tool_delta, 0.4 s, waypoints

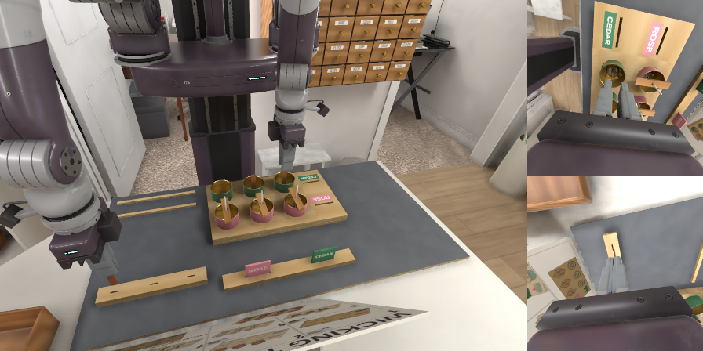R -265 417 267, 0 100 0, -23 0 97, 0. L 62 399 559, 0 100 0, 23 0 -97, 15. Base. Camera 513, 1 62 79, 100 -1 0

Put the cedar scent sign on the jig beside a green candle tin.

R454543484500500500500 L505556471500500499505 B501500500
